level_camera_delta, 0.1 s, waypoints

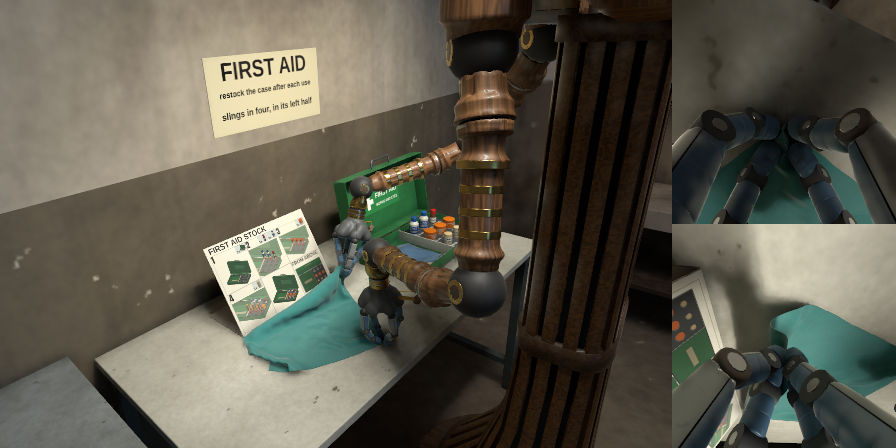R -3 770 1393, -23 93 -28, 15 -25 -96, 2, tips 0 -9 180, 8 3 183, -2 12 184, -11 -2 184. L 99 860 1125, 5 100 -2, 43 -4 -90, 17, tips 0 19 179, 19 0 179, 1 -18 179, -19 1 178. Base. Camera 1678, -2 40 92, 100 5 0

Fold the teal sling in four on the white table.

R499500499499500500498t500527482i457497471m502455468r545502469 L498502500499501500483t500493500i493500500m499506500r505499500 B500500500
